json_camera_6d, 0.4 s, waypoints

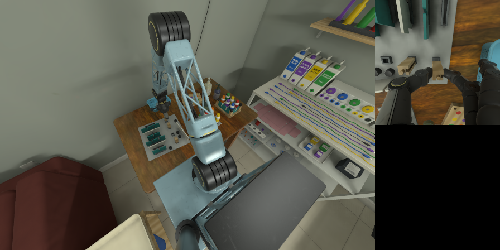R -196 -82 1093, -2 52 85, -44 -77 46, 16, tips 0 -21 174, 30 101 174, 0 19 177, -30 101 174. Camera 948, 0 -57 -82
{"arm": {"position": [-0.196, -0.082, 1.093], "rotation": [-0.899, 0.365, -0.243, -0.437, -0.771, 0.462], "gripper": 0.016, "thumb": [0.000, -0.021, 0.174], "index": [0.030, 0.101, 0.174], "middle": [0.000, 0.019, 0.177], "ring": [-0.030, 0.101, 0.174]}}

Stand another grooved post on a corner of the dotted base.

{"arm": {"position": [-0.146, -0.149, 1.102], "rotation": [-0.899, 0.364, -0.243, -0.437, -0.771, 0.463], "gripper": 0.001, "thumb": [0.000, 0.013, 0.156], "index": [0.030, 0.098, 0.175], "middle": [0.000, -0.031, 0.145], "ring": [-0.030, 0.098, 0.175]}}
